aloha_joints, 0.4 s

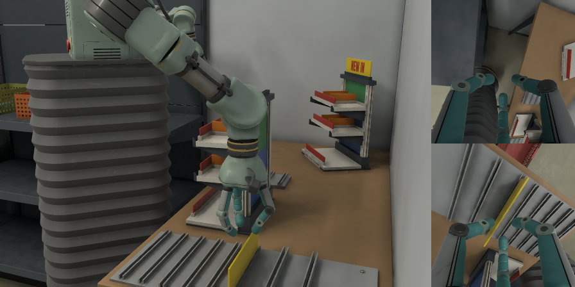R joints 85 102 -125 103 -116 59 30, 213 -593 874, 2 -1 -100, -76 65 -2, 36, tips 0 -26 146, 23 13 147, -22 13 147. L joints 98 69 -102 131 -129 95 36, 404 317 1057, 19 0 -98, 98 3 19, 36, tips 0 26 147, 23 -13 146, -23 -13 146. Torso joints 476. Base. Camera -117 -1344 1260, 33 91 -25, 94 -34 0
[1.710, 1.204, -1.784, 2.281, -2.256, 1.655, 0.628, 0.26, 0.000, 0.026, 0.147, 0.023, -0.013, 0.146, -0.023, -0.013, 0.146, 1.485, 1.772, -2.174, 1.805, -2.028, 1.033, 0.519, 0.25, 0.000, -0.026, 0.146, 0.023, 0.013, 0.147, -0.022, 0.013, 0.147, 0.476, 0.000, 0.000, 0.000]

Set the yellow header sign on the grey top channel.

[1.710, 1.204, -1.784, 2.282, -2.256, 1.655, 0.629, 0.26, 0.000, 0.026, 0.147, 0.022, -0.013, 0.146, -0.023, -0.013, 0.146, 1.484, 1.758, -2.197, 1.797, -2.024, 1.004, 0.539, 0.19, 0.000, -0.022, 0.146, 0.019, 0.011, 0.147, -0.017, 0.010, 0.147, 0.476, 0.000, 0.000, 0.001]
